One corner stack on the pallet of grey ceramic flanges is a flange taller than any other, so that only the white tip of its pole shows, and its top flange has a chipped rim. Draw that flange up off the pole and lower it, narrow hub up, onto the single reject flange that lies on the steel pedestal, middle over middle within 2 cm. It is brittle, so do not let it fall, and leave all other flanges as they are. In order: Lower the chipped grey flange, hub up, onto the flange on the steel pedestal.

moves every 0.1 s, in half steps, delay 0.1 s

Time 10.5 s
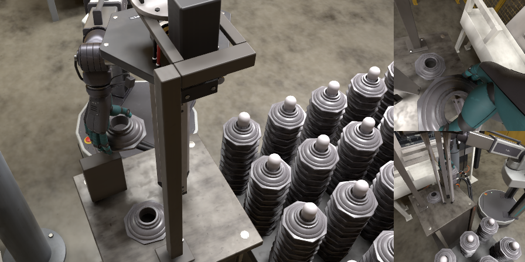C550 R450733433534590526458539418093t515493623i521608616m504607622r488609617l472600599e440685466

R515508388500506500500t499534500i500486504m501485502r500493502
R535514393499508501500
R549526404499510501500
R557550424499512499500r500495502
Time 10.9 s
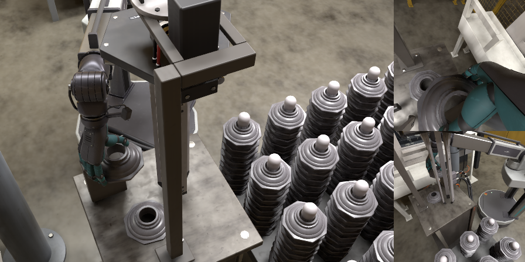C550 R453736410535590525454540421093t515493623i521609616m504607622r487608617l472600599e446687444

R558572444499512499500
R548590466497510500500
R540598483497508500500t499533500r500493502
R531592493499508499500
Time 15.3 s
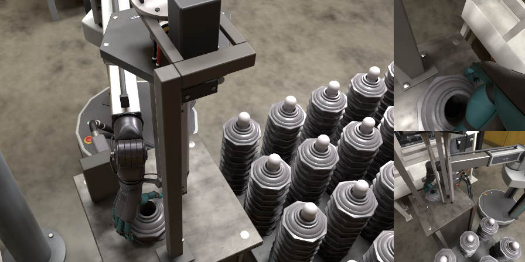C550 R469776398538591519444539427093t515478616i521617611m504618615r488618611l471612590e459722436

R493448496
R487424496l500500501
R476412499
R462412506
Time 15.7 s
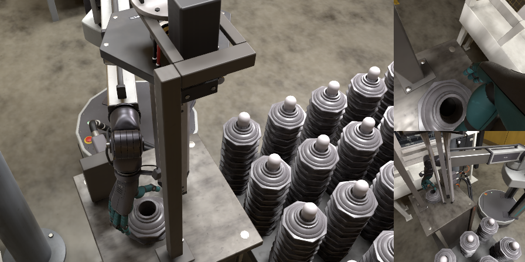C550 R466762397538591519444539427093t514478616i521616611m504618615r488618611l471613590e457709436

R445426515
R429446524
R424468525
R434482521
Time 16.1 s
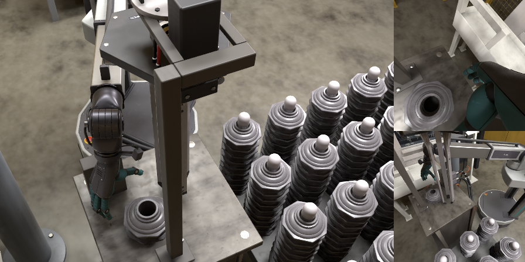C550 R453749402538591519444539427093t514478616i521616611m504618615r488618611l471612590e446698440

R455494513
hold
R493500502
R499500501
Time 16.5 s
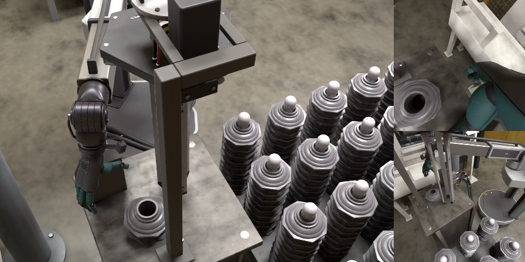C550 R448749403538590519444539427093t514478616i521616611m504618615r488618611l471612590e441698442

hold
hold
R499500499
hold
hold
R497500500
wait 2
R499500499
hold
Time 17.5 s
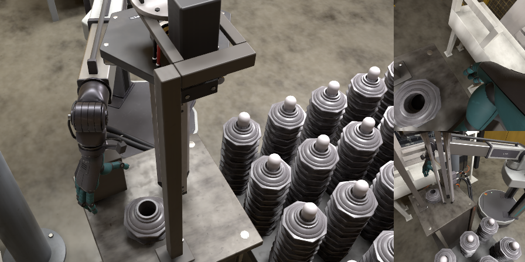C550 R448749403538591519444539427093t514478616i521616611m504618615r488618611l471612590e441698441

hold
hold
hold
hold
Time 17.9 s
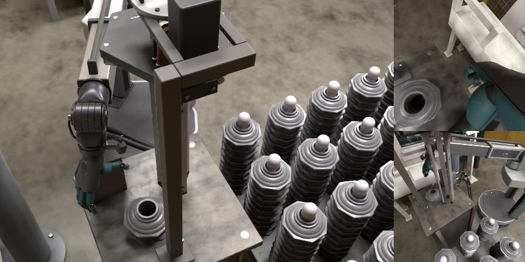C550 R448749403538591519444539427093t514478616i521616611m504618615r488618611l471612590e441698441

hold
hold
hold
hold
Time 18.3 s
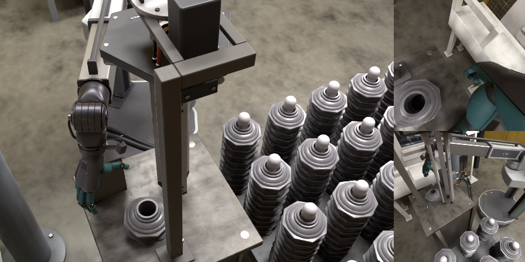C550 R448749403538591519444539427093t514478616i521616611m504618615r488618611l471612590e441698441

done
